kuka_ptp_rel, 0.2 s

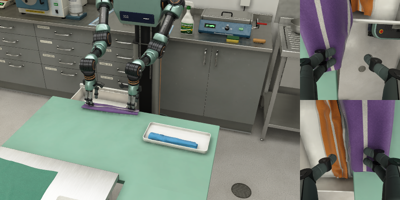R joints 43 -13 49 -8 -96 9, 604 -108 870, -7 2 -100, 100 -1 -7, 53, tips 0 -36 145, 12 35 147, -12 34 146. L joints 36 -12 61 -8 -103 6, 574 133 872, -9 -2 -100, -100 1 9, 55, tips 0 37 145, 12 -36 146, -12 -36 147. Torso joints 780. Base. Camera 1990 641 1884, -80 -24 -55, -29 96 1

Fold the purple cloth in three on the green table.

R: PTP_REL {A1 0.55, A2 0.16, A3 -0.91, A4 0.21, A5 0.37, A6 0.04}
R: GRIP(53.6)
L: PTP_REL {A1 0.69, A2 0.21, A3 -1.18, A4 0.27, A5 0.49, A6 0.08}
L: GRIP(55.3)
